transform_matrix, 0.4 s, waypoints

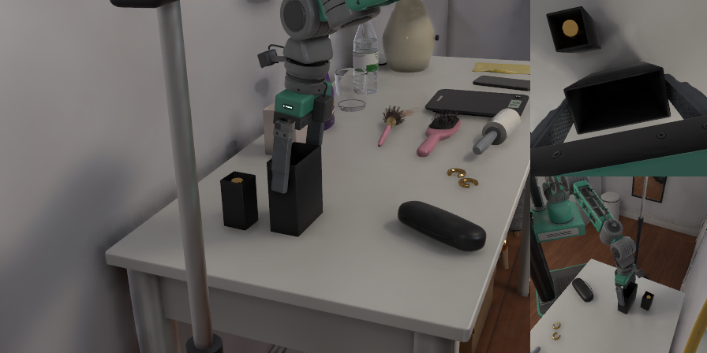R 259 -622 95, 10 -10 -99, -73 -68 0, 110. Camera 642 393 547, -28 -88 -39, -94 33 -5
matrix: 0.672 -0.734 0.096 0.259 -0.727 -0.679 -0.102 -0.622 0.140 -0.002 -0.990 0.095; gripper: 0.110

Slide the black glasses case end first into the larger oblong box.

matrix: 0.599 -0.799 0.050 0.191 -0.798 -0.601 -0.051 -0.568 0.070 -0.009 -0.997 0.113
